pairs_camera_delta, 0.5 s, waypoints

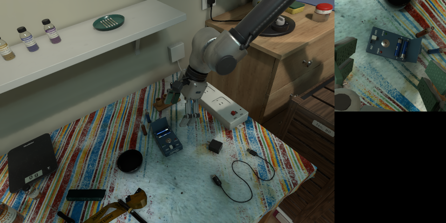R 37 5 719, -31 75 59, -44 -66 61, 102. Camera 663, -13 -69 -71

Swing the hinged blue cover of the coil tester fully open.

position x=+2 y=+1 z=-1 rotation rx=+0.0 ry=+0.2 rz=-0.2 grip=+10
